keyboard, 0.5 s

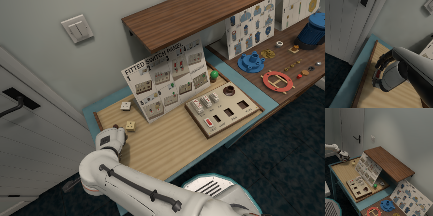R -259 629 170, 0 100 2, -40 -2 92, 41, tips 21 35 177, 34 98 178, 9 98 178, -14 58 81, -31 59 73. Base. Camera 701, -8 85 51, 100 9 0

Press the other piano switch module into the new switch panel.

> d54 r72 w79 q1 j2 x15 ring 0 3 -2 little 0 1 0
